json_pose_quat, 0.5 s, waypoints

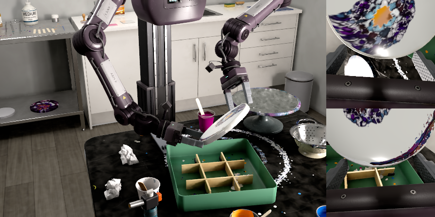R 524 -160 175, 64 73 -22, 76 -59 25, 110. L 536 -7 275, 59 -13 -80, -80 6 -60, 110. Base. Camera 1480 -822 819, -80 43 -41, 48 87 -2
{"right": {"position": [0.524, -0.160, 0.175], "rotation": [0.182, -0.663, -0.412, -0.598], "gripper": 0.110}, "left": {"position": [0.536, -0.007, 0.275], "rotation": [0.186, -0.634, 0.705, -0.258], "gripper": 0.110}, "base": [0.000, 0.000, 0.000]}

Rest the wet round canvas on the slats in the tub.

{"right": {"position": [0.525, -0.147, 0.183], "rotation": [0.192, -0.646, -0.423, -0.605]}, "left": {"position": [0.534, -0.015, 0.275], "rotation": [0.173, -0.628, 0.714, -0.259]}}
